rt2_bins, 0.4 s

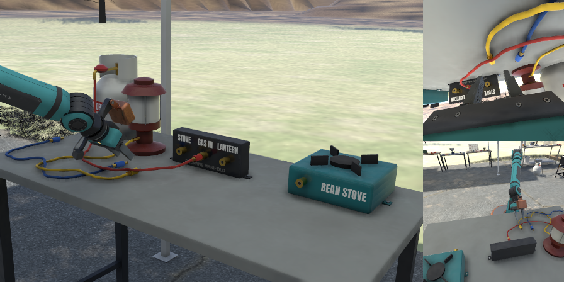R 546 -280 77, 71 -19 -68, 26 96 0, 44. Base. Camera -694 -1003 521, 91 33 -27, 35 -94 3

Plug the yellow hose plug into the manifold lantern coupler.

0 141 125 116 138 163 129 183 128 128 128
